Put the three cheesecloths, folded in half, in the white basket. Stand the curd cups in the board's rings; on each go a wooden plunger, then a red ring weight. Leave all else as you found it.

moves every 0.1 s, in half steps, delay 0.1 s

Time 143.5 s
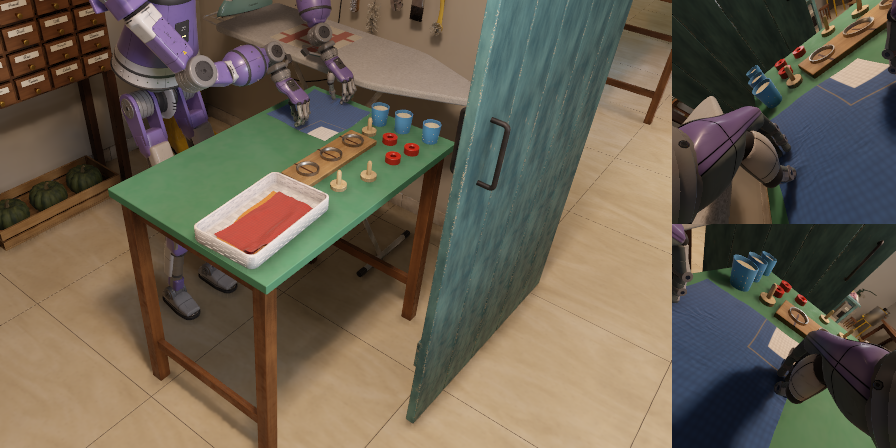C538 R486759722500600500578500437020t516532624i521569626m504567626r487567622e414705683 L520759762500600500422500562030t515476624i521431626m504431626r487430623e480650815

Rr500505500 Lr500498500
hold
hold
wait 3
R500502500 L500502500
R500506500 L500504500
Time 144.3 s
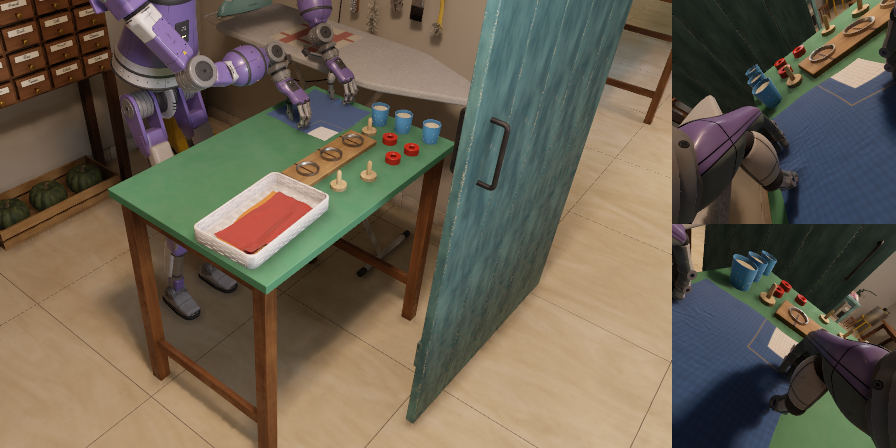C538 R486759721500600500578500437039t515520624i521574625m504575625r487574622e414705683 L521759762499600500422500562040t515480624i521426625m504426626r488425622e480650815

R500510500 L500508500
R500510500 L500510500
R500510500 L500508500
R500510500 L498508499
R499512502i501501500 L498510499
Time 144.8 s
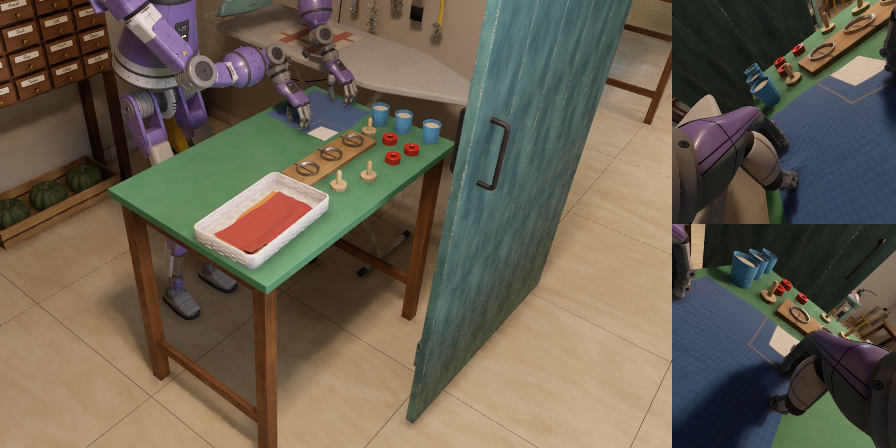C538 R486761721500600500578500437039t515519624i520573625m504574625r487574622e414705683 L521761762500600500422500562039t515480624i521426625m504426625r488425622e481651814

hold
R500510500 Li501500500m501499500
L499508502
Rm501499501 Lt501500500
R500508500
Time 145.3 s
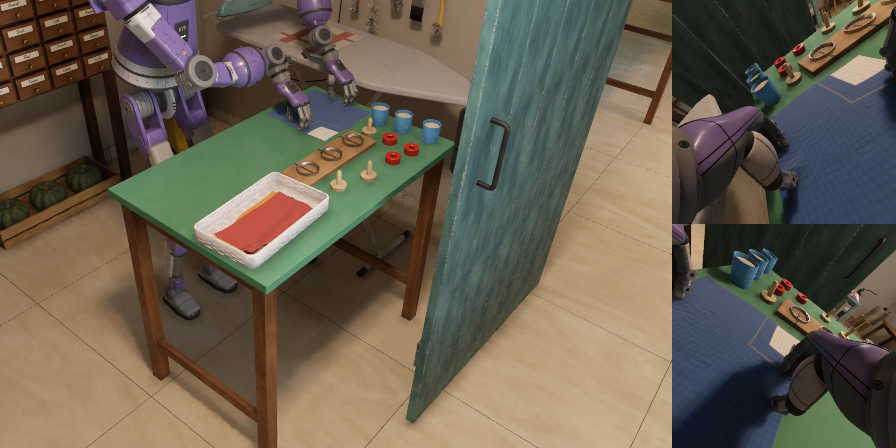C538 R486761721500600500578500437040t515520624i521574625m504575625r487574622e414705683 L521761762500600500422500562039t515480624i521426625m504426625r488425622e481651814

Rm501499501 L498506499m500499501
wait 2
Rt500502500i500498500m500497500r500497500 Lt500497500i500502500m500502500r500503500
Rt500508500i500492500m500492500r500491500 L498508499t500492500i500508500m500508500r500509500
Rt500512500i500488500m500488500r500489500 Lt500488500i500511500m500511500r500511500
Rt500507500i500495500m500499500r500496500 L497508500t500492499i500504500m500501500r500503500
Rt502517496i499492498m501493498r500497500 Lt502473492i499514496m500505498r500502500
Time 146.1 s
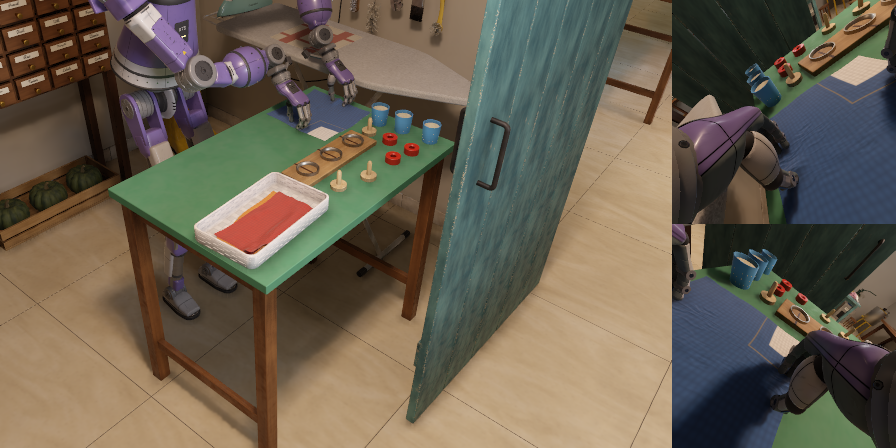C538 R486761721500600500578500437036t515521625i521570625m504573626r487569622e414705683 L521761762500600500422500562037t515481625i521428626m504429625r488431622e481651814

Rt503530488i499484494m501487496r500496500 Lt504462484i499524492m500510496r500503500
Rt505539481i499478491m501483495 Lt504464483i499526491m500513496
Rt504527486i499484493 Lt503479490i500516494
Rt504518491i499485494m500492498r500497500 Lt502483492i499515495m500504499r500503500
R498506499t503514494i500487495 L499506502t502487494i499515496m500503500r500504500
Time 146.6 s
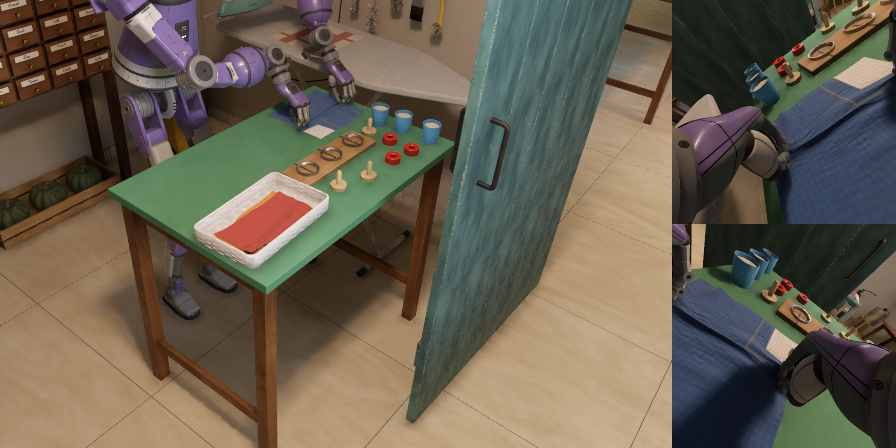C538 R487761721500600500578500438000t515547618i521557623m504561623r487561622e414705683 L521761762500600500422500562000t517452618i521440623m504443622r488437622e481652814

R498508499t503510496i501488496m500495499r500497500 L500508500t501491497i499513497m500502501r500505500
R498510499t502505499i500491498m500496500r500497500 Lt501496499i500510498m500501501r500504500
Rt501500501i499494499m500498501r500497500 Lt501499501i500507499r500504500
Rt500497502i500496499r500497500 Lt501502502i500505499m500500501
Rt500496503i500498500 Lt500504502i500503499
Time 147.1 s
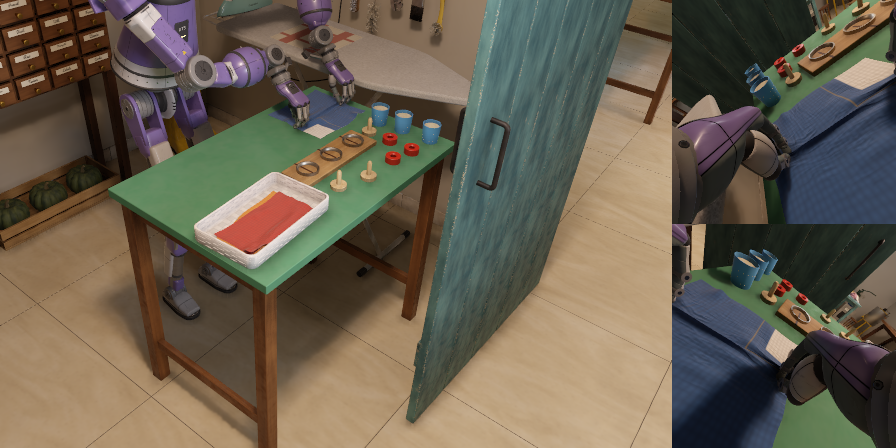C538 R487761722501600500578499438000t515546619i521556624m504558623r487557622e414705684 L521761762500600500422500562000t515453620i521442624m504443623r488443622e481652814

Rt499495502i500501501m500500501r500498500 Lt500505502i500502500m500499501r500502500
Rt499495502i500502501 Lt500504502
Lt500504502i500500501
Rt499496501
Ri500503501m500501501 Lr500501500
Rt499495502
Rt500505498i500498499m500498500 L495510504t500506501i500496501m500496501r500497500
R497508500t502518492i500490496m500494498 L495508504t500518502i501485502m500485502r499486501
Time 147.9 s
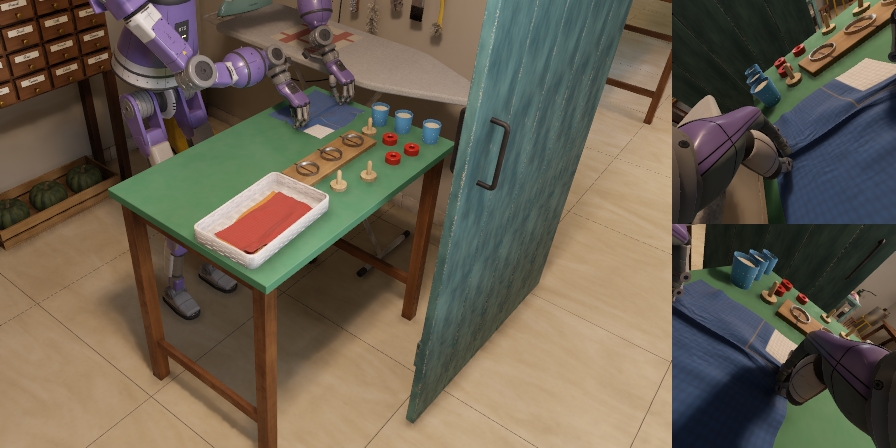C538 R487761721500600500578499437001t516540622i520554624m504558624r487554622e414705684 L521761762500600499422501562001t515460623i521444625m504443624r488447622e481652814

Rt504530483i499483492m500490496 Lt500529501i500478501m500474501r500475501
R497506500502500501500t504529483i499483492 L499506502t500530501i500472501m500478501r500474500
Rr500499500 Lt499529500i500471500m500477500
Rt504522487i495486493m501490496r500498500 L500508500t499525499i500475499m500482500r500489498
Rt505522487i497483492 L499510502t498524498i500479498m500485499r500494499
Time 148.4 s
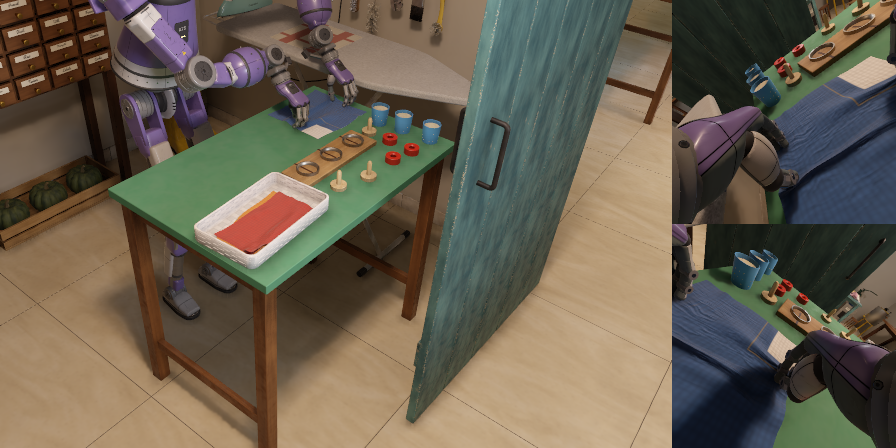C538 R486761722501600500578500438000t514550618i522551623m503557623r487554622e414705683 L521761762500600500422500562045t516481624i521423625m504420625r487419623e481651814

R498508496t506523487m502489496 Lt498522498i500493499
Rt506523486r500499500 L495510504t498520498i500505501m500495500
Rt506524485i497483491m501488495r500498500 Lt499500501i500509502m500501501r500502500
Ri497482491 L495508506t500484500i500514501m500507501
Lt501470497i500519500m500511501
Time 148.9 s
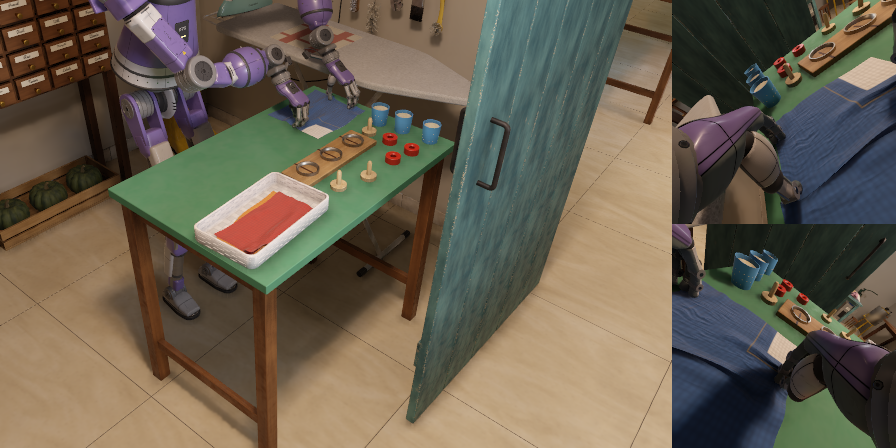C538 R487761722501600501578500438000t514550619i522551624m504556624r487552622e414705683 L521761761500600500422500562070t516493623i521408625m504407624r487413622e482652814

L496506505t502464493i500521499m500513500
Rt506525485 L499506502t501474494m500513499r500503500
Lt499521503i500497500m500502501r500502500
R497506498m502488495r500499500 L496508502t498534505i500489500m500494501r500497500
Ri497482490 L496510502i500486500
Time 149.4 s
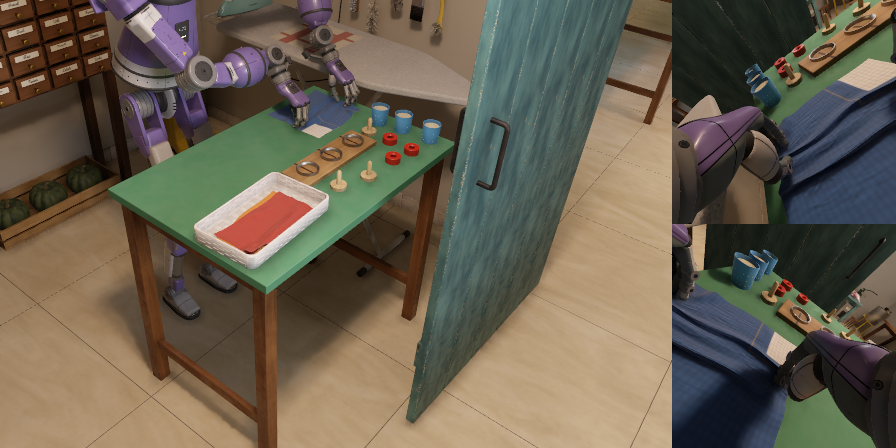C538 R487761722501600501578500438000t514550619i522550624m503556624r487550622e414705683 L521761762500600500422500562021t517459619i521424625m504421624r487416622e481652814

R498508499t506526484m501487494 L499512502t499515500i500487499m500493500
Lt499511500i500488499m500493500
Lt499511500m500493501
Lt499511500i500500501m500494501
L498508503t499511500i500505501m500494501
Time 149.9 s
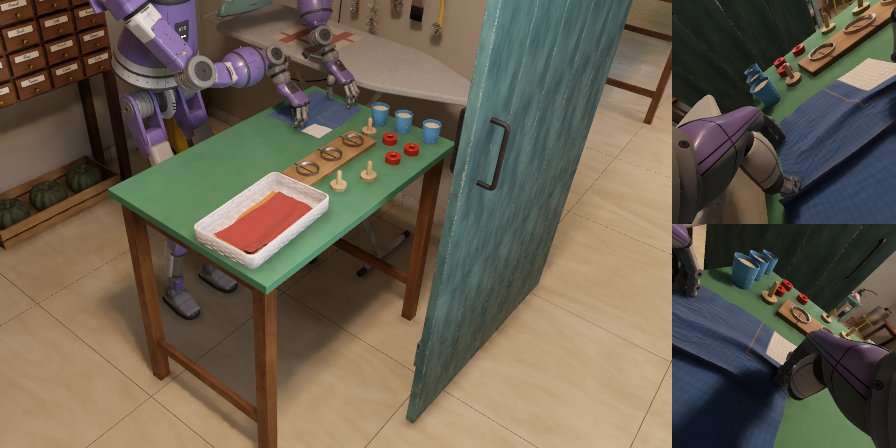C538 R486761722501600501578500438000t513550620i522550624m502556625r487549622e413705683 L521761762500600500422500562062t516488624i521408625m504416624r487413622e481652814

L498506503t499512500i500506501m500493502
Lt499513500i500506500
L496508502i500505500m500493501
Lt498512499
Lt498513499i500501500m500492501
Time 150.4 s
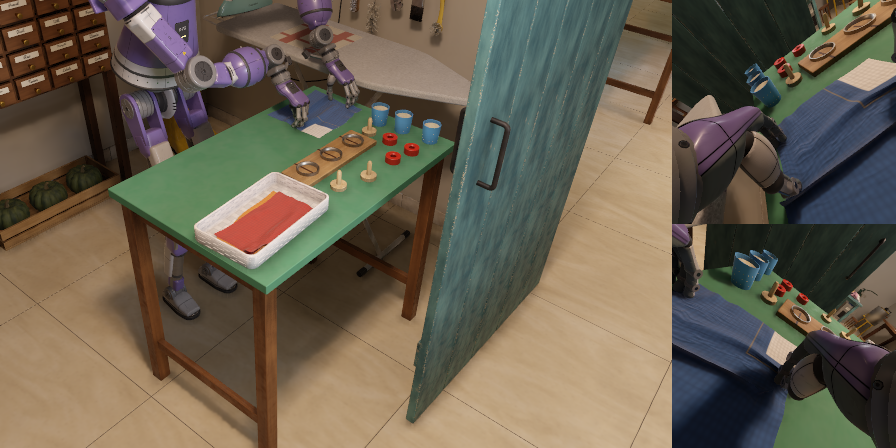C538 R486761722500600500578500438000t513551620i522550624m502556625r487549622e414705683 L521761762500600500422500562061t516490625i521413625m504415625r487413622e481652814

Lt498514499i500499500
L502500501500500500500t498512499i500501500m500495501r500501500
L499498502t499499500i500506500m500504501r500506500
L499494502500502500500t500490500i500512500m500512500r500512500
L495488504i500511500m500512499r500512500
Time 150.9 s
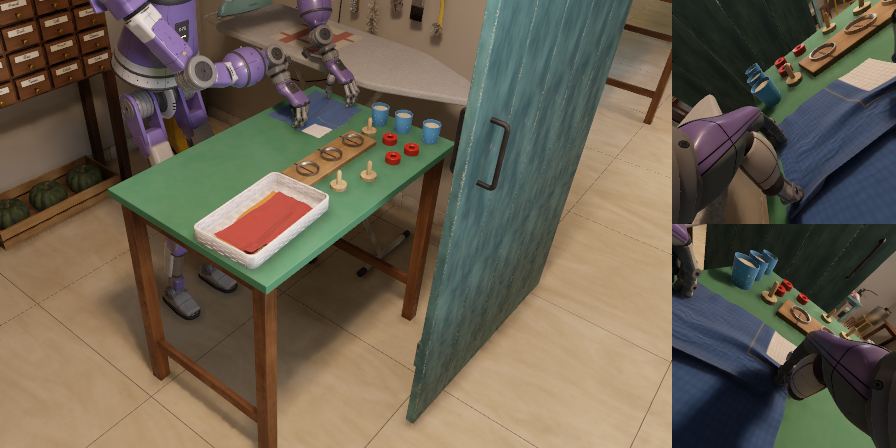C538 R486761722500600500578500438000t513551620i522549624m502556625r487549622e414705683 L521760762500600500421500562069t514498624i521416625m504412626r487414622e481651814

L492482504t501489500i500505500m500506499r500505500
L484484508t501500500r500504500
L475490514t501485498i500510498m500506499r500506500
L471498519t500499500i500501500m500503500r500502500
L471504519t500499500i501500500m500500501
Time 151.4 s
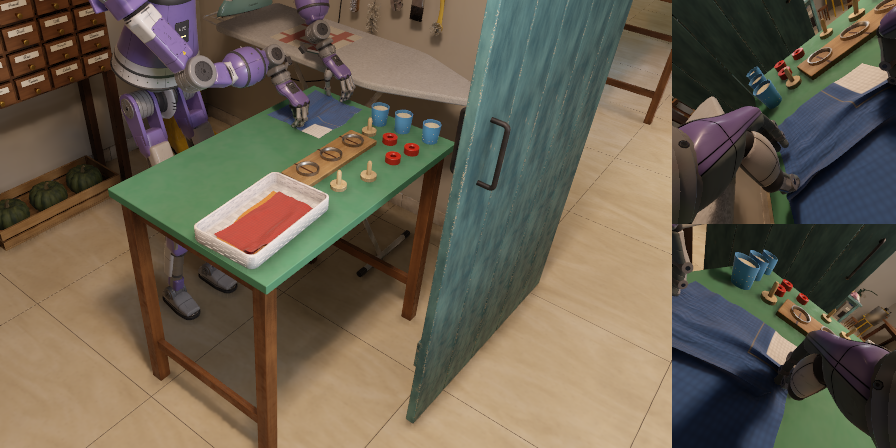C538 R486761722500600500578500438000t513551620i521549623m502556625r487549622e414705683 L518757763500600500422500563045t515485625i521426625m504424625r487426622e478648817

L477510515t499502501i500496501m500499501
L486514509t500499500r500499500
L492518504
L496518502
L499514502
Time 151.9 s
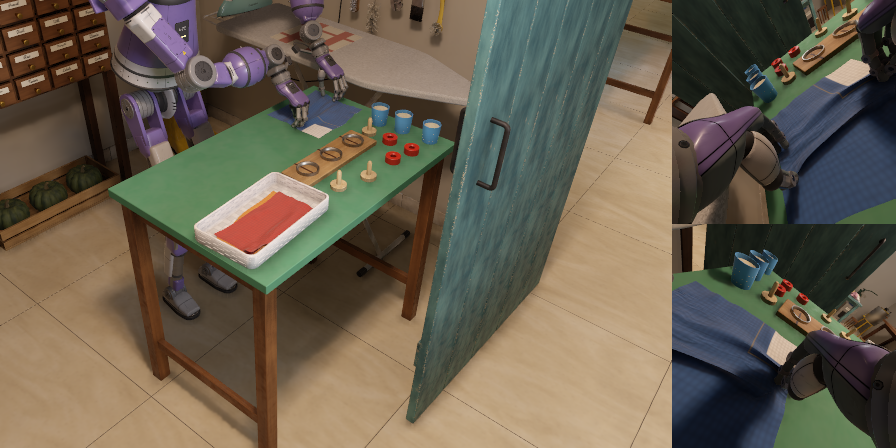C538 R486761722500600500578500438000t513551620i521549623m502556625r487549622e414705683 L512759767500600500422500563038t515480625i521427625m504426626r487427622e477648818

hold
hold
Lt500497500i500503500m500503500r500504500
L500504500t500495500i500505500m500505500r500505500
L500504500502500501500i500505500r500505500
Lt500495500i500506500m500505500r500505500
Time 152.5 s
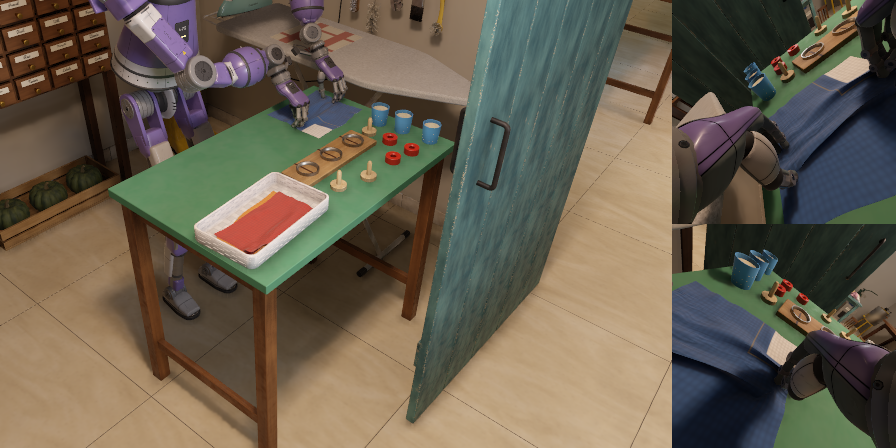C538 R486761722500600500578500438000t513551620i521549623m502556625r487549622e414705683 L512761767500600500422500563034t515478624i521429626m504428625r487430622e478649817

Lt500496500i500506500m500505500
Lt500499500i500503500m500501500r500504500
Lt501484495i500513496m500505498r500505500
Lt503471490i499520494m500509497
hold
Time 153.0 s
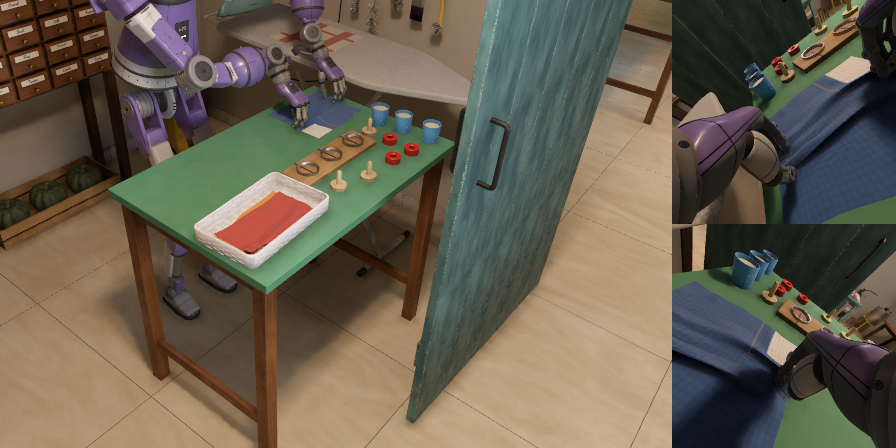C538 R486761722500600500578500438000t513551620i521549623m502556625r487549622e414705683 L512761767500600500422500563022t516470624i521432626m504434625r487437622e478649817

L500502500t501489496i500507498m500505499r500502500
Lt500496499i500505499m500502500r500503500
L502504501t499500500i500503500r500503500
Lt499503501i500502500m500501500r500503500
Lt499504502i500500501m500501501
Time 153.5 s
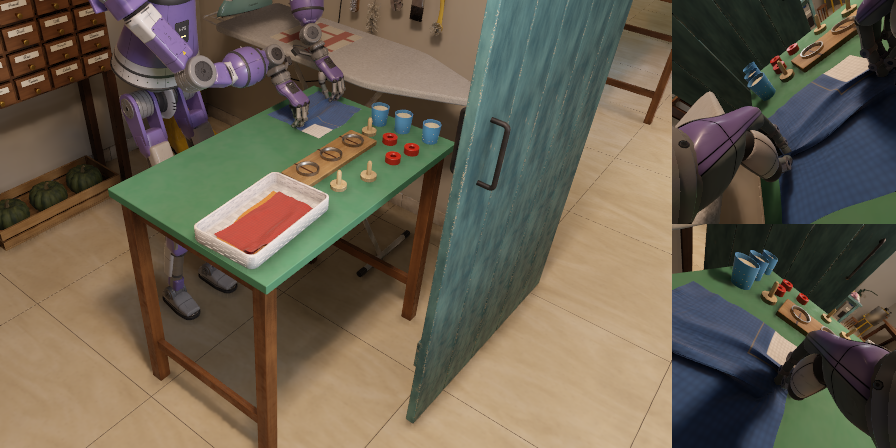C538 R486761722500600500578500438000t513551620i521549623m502556625r487549622e414705683 L512761767500600500422500563001t517457621i521442624m504440624r487441622e478649817

Lt499504502i500499501m500500501r500502500
Lt499504502i500498501
Li500498501r500502500
R500508497 Lt500503501
Lt500499499i500501500m500501500
Lt502486495i500507498m500505499
Lt504472487i499515494m500509497
Lt504468483i499519491m500510496
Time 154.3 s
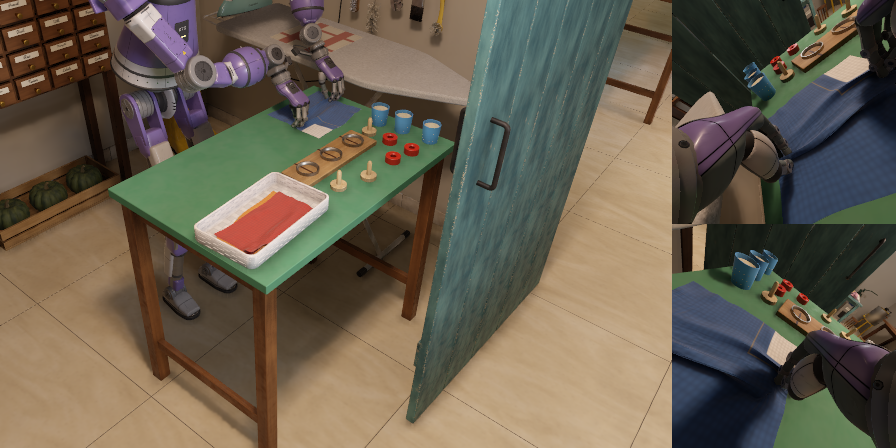C538 R487761722500600500578500438000t513551620i521549623m502556625r487549622e414705683 L512761767500600500422500563002t516460622i521444624m504442624r487445622e478649817

Lt504469482i499520490m501509495r500501500
Lt504468482i499521490m501510496r500502500
Lt504468482
Ri498483491 Lr500502500
Lt504467481i497522490m500511495r500502500
hold
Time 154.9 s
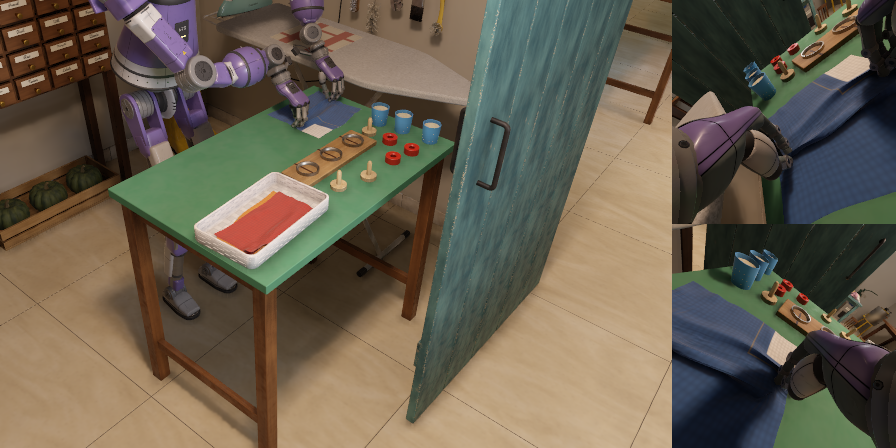C538 R486761722500600500578500438000t513551620i521549623m502556625r487549622e414705683 L512761767500600500422500562000t517458622i522444625m505444624r487447622e478649817

hold
Li497523489m501511495
Lr500501500
R498502496 L500500497m501511495
R498496496499500502500 L504492495
R500486497 L508484493m500511495
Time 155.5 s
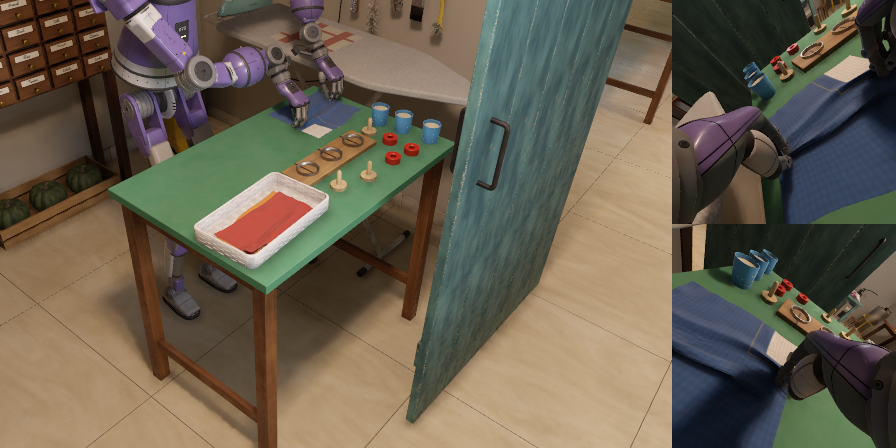C538 R486761722500600500578500438000t512551619i521549623m502556625r487549622e413705683 L512760767500600500422499563000t516458622i521444625m505445624r487449622e478648817

R501480498 L507480490i499524489
R501478498 L510478490
R501482498 L511480491t505466481
R501482498 L514482491t505465480r500501500
R501484498 L514486488i499524488m500511495
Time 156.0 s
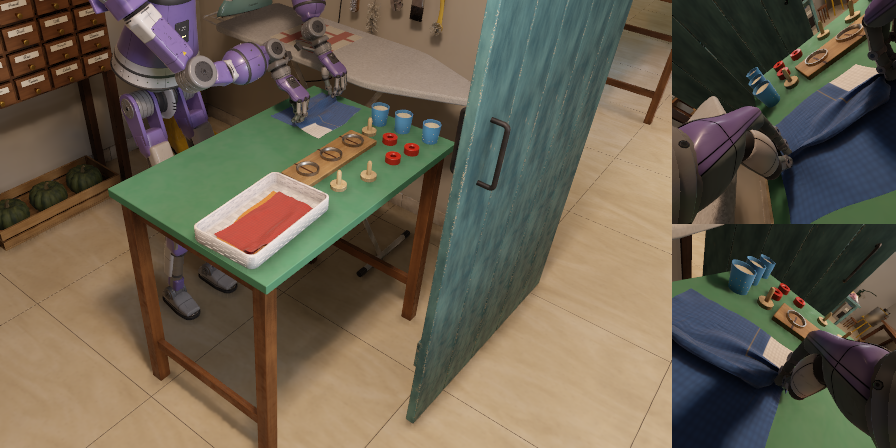C538 R487756721500600500578500438000t512552619i521548623m502556625r487549622e414705682 L514756765500600501422500563000t516458622i520444625m504445625r487449622e477646818

R501486498 L514488488i499525488m500512494
R501488498 L514488488m501512494
R502494497 L511492491t505465479r500501500
R501496498 L509496494t505464479
L504498498
